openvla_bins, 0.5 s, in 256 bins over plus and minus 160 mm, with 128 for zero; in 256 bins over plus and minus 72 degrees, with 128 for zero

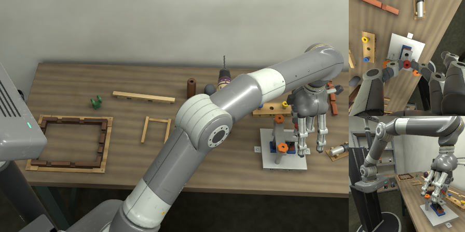R 388 25 1342, 1 60 80, 21 78 -59, 14, tips 0 -20 175, 30 94 176, 0 18 177, -30 98 176. Base. Camera 1282, -1 -57 -82

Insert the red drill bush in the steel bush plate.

130 134 135 128 127 127 0 128 128 128 128 128 128 128 128 128 128 128 128 128 128 128
